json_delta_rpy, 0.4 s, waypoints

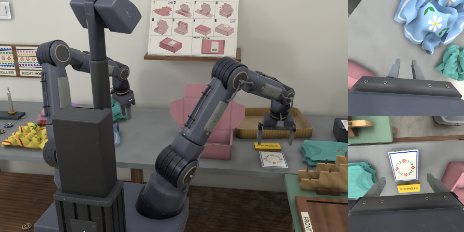R 421 -523 100, 20 2 -98, -13 99 0, 110. L 476 117 137, 24 0 -97, 59 79 15, 30. Base. Camera -1016 -443 801, 90 21 -39, 22 -98 -1

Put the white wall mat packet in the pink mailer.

{"right": {"position": {"x": 5.9, "y": 1.3, "z": -12.0}, "rotation": {"roll": -0.3, "pitch": 0.0, "yaw": 0.1}}, "left": {"position": {"x": 1.3, "y": 12.6, "z": 0.0}, "rotation": {"roll": 0.4, "pitch": 0.1, "yaw": -2.3}}, "base": {"forward": 0.0, "left": -0.4, "turn_left": 0.0}}
